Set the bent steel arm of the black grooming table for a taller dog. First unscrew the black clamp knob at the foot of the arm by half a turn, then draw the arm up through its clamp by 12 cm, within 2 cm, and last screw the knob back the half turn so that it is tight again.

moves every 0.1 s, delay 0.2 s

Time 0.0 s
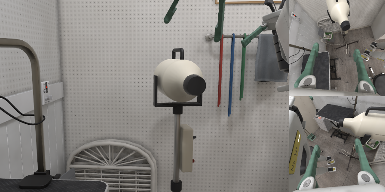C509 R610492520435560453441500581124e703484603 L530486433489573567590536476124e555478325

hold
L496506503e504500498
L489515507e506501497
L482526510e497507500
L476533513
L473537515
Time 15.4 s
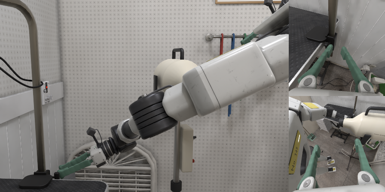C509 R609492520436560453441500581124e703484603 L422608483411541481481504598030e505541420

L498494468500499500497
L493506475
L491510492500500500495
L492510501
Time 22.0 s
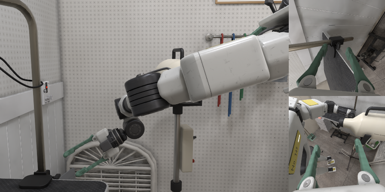C509 R610492520435560453441500581124e703484603 L433600479415550482551586496074e501529426

L506494504e512532490
L502495497500499499500e514532488
L501494494499499499500e513527491
L502493497500499499500e511519496
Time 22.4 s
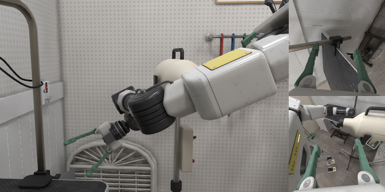C509 R610492520435560453441500581124e703484603 L437596481418555483556583495124e505540422

L503494499500500499500e510516500
L503494500500500499500e509515501
L503495500500500499500e510515502
L503494500500500498500e510514503
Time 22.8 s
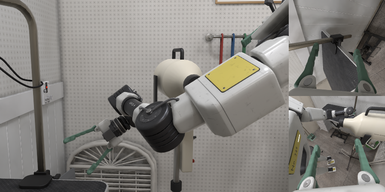C509 R609492520435560453441500581124e703484603 L437593479420557482558581495124e510549420

L504495499e512515503
L505491501500500497500e515518508
L506491500500499496500e518520511
L504495498e511512507
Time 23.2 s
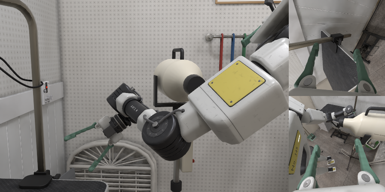C509 R609492520435560453441500581124e703484603 L439591479421559482561579495124e514556421

L501499499499500500500
L499499500
hold
hold
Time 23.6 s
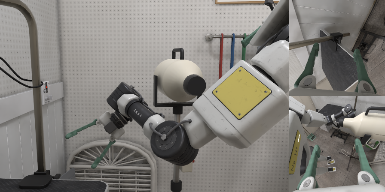C509 R610492520435560453441500581124e703484603 L440589479424562481564577495124e519561425

hold
hold
hold
hold
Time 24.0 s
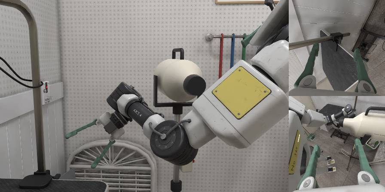C509 R610492520435560453441500581124e703484603 L440589479424562481564577495124e519561424

hold
hold
hold
hold
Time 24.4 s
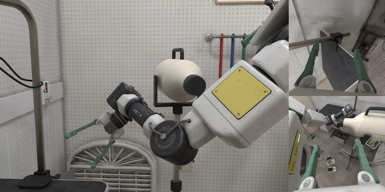C509 R609492520435560453441500581124e703484603 L440589479424562481564577495124e519561424

done
